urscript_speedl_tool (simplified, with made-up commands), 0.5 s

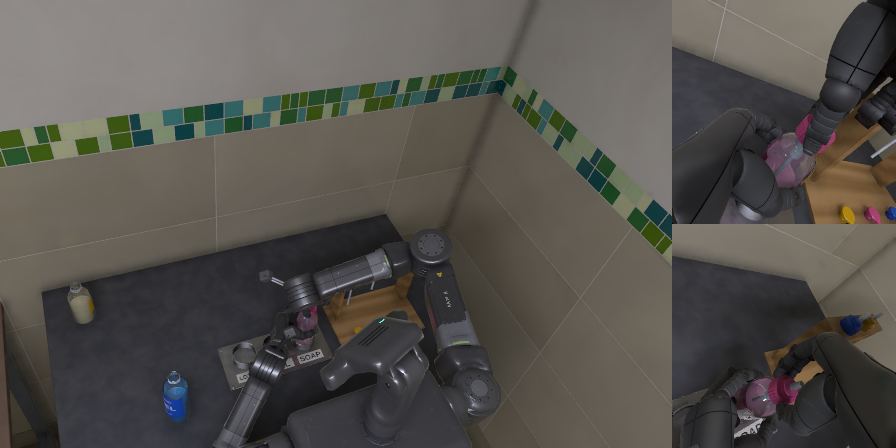R 92 1222 878, 0 100 0, 42 0 91, 24, tips 4 28 122, 24 64 125, 7 70 125, -10 43 56, -22 41 51. L 98 1290 880, 76 43 49, 55 -1 -84, 47, tips 15 -15 124, 25 -75 125, 8 -78 125, -10 -43 56, -22 -42 51. Base. Camera 1382, 10 71 69, 99 -13 0

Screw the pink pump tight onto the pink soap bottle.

right: speedl(in_tool([-0.002, 0.001, 0.000, 0.01, 0.00, 0.00]), a=5)
right: rq_move(231)
right: set_thumb([-0.008, -0.029, 0.020])
right: set_index([0.002, 0.015, 0.007])
right: set_middle([0.001, 0.015, 0.007])
right: set_ring([0.000, 0.000, 0.000])
right: set_little([0.000, 0.000, 0.000])
left: speedl(in_tool([0.000, 0.001, 0.001, 0.00, 0.00, 0.00]), a=5)
left: rq_move(170)
left: set_thumb([0.001, 0.004, 0.002])
left: set_index([-0.001, -0.003, 0.000])
left: set_middle([0.000, 0.000, 0.000])
left: set_ring([0.000, 0.000, 0.000])
left: set_little([0.000, 0.000, 0.000])
set_base([0.000, 0.000, 0.000])
